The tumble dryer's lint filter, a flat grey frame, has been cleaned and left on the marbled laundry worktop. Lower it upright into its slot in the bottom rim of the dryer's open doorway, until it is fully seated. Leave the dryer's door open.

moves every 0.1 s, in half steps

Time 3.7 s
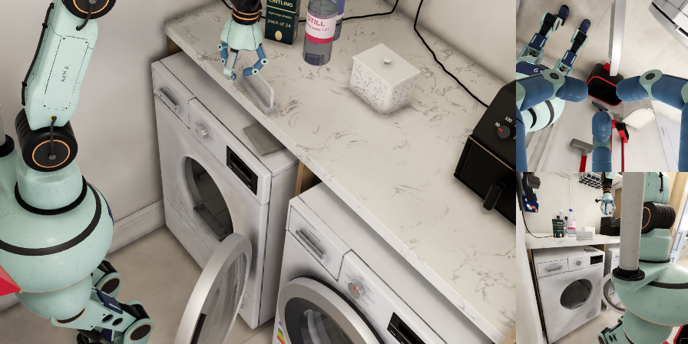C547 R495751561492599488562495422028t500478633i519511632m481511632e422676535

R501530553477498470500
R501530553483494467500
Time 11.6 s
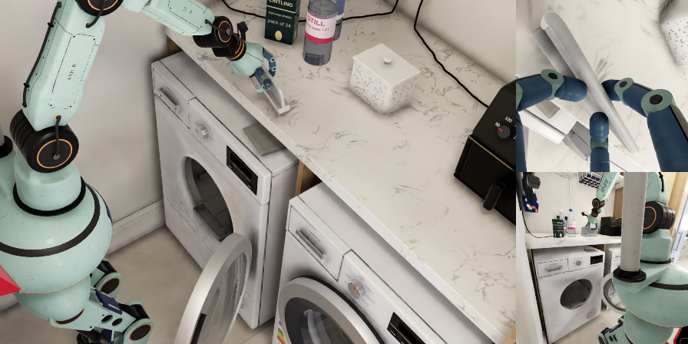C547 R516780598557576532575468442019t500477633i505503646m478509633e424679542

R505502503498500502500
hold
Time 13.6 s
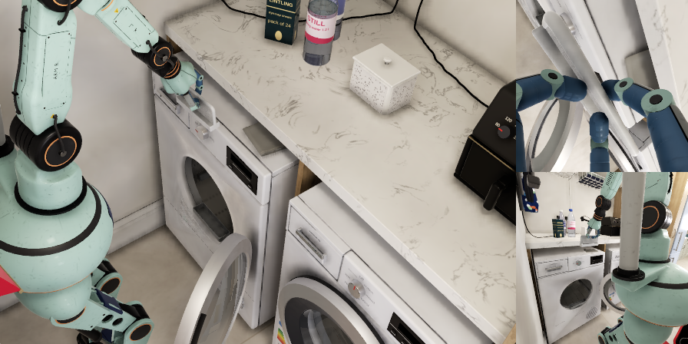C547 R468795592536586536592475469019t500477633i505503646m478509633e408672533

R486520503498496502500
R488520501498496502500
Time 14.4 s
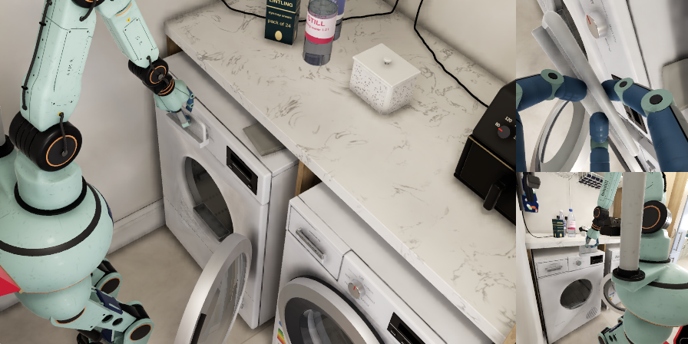C547 R461814593530589533594478472019t500477633i505503646m478509633e419678547

R488606509497512503500
R490610508498512500500
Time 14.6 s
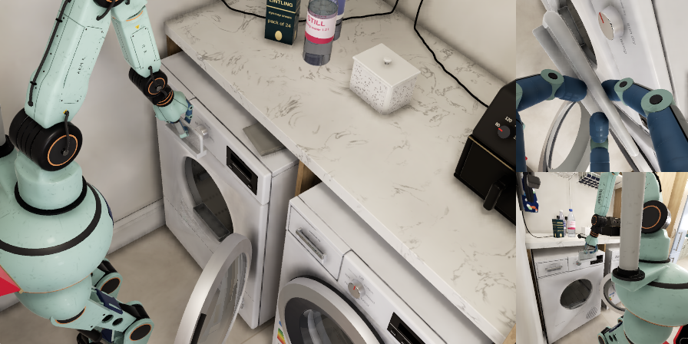C547 R460823594530590531593479470019t500477633i505503646m478509633e426685557

R492610510500508500500
R492608510500508500500
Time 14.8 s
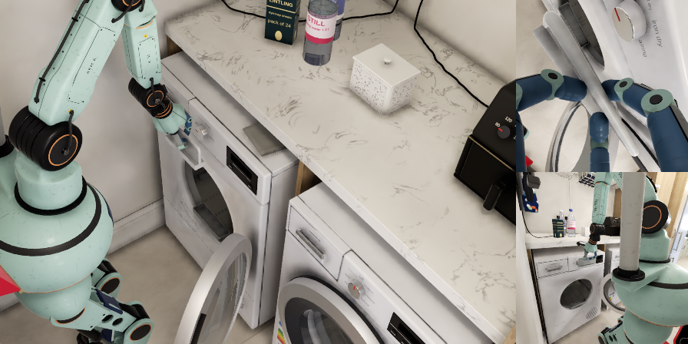C547 R459835595532590529592479466019t500477633i505503646m478509633e433695567

R491608508500506500500
R491608508502504500500
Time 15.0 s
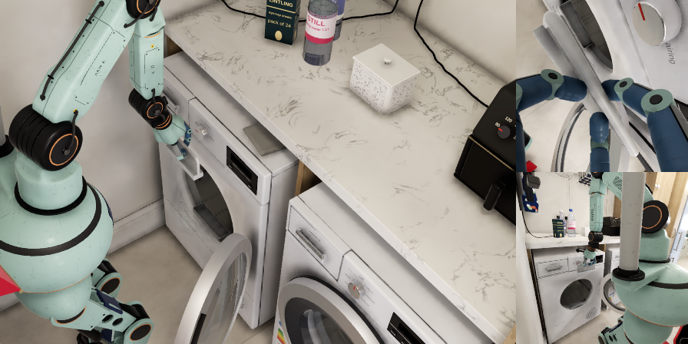C547 R458850596532590528591479463019t500477633i505503646m478509633e438706576

R491608508
R490608510502502498500
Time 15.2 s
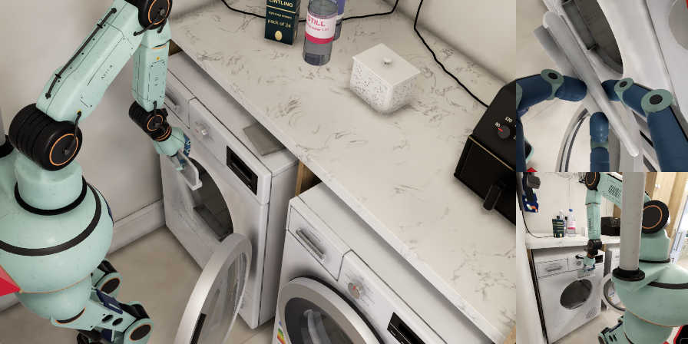C547 R457862597533590528590479462019t500477633i505503646m478509633e442718583

R492606510
R491606508
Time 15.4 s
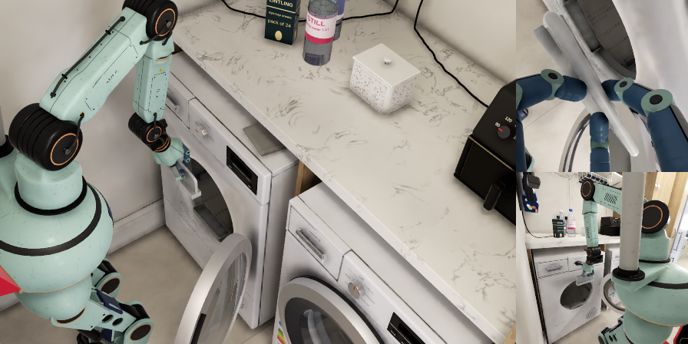C547 R456873598534590528590478462019t500477633i505503646m478509633e444731588

R491608508
R494608510
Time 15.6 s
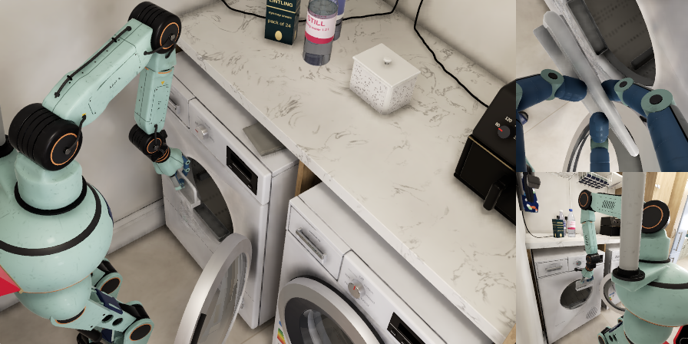C547 R455882599534590528590478462019t500477633i505503646m478509633e445743592

R499608513502498498500
R503608514
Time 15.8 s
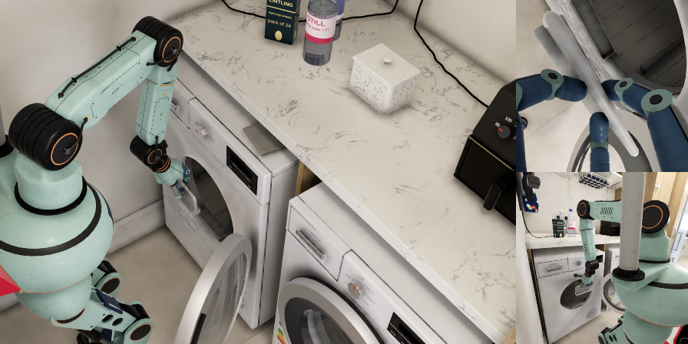C547 R455897600534590528590478462019t500477633i505503646m478509633e445755594

R507602515
R514590515502498500500
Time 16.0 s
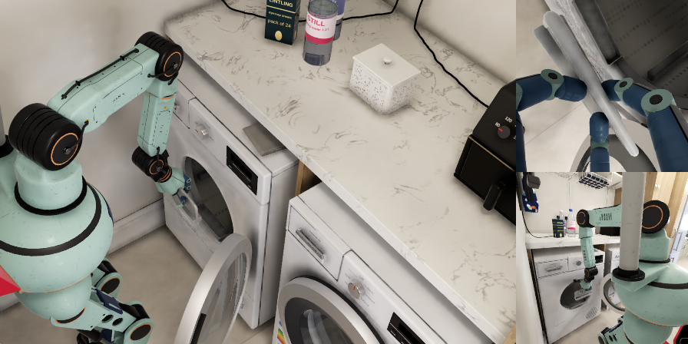C547 R456909602535589529590477462019t500477633i505503646m478509633e445767594

R516578517
R516564515
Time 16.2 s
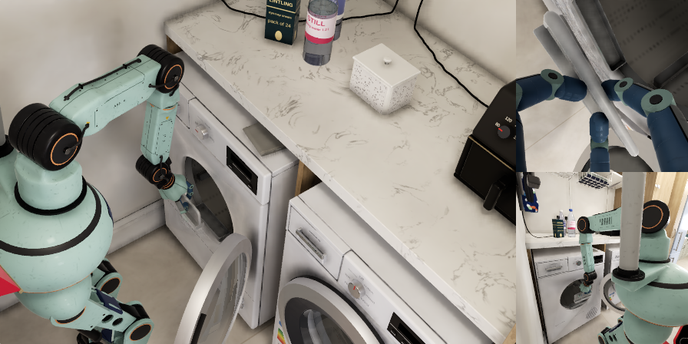C547 R457918604535589529590477463019t500477633i505503646m478509633e445776593

R515548513502500498500
R512536510
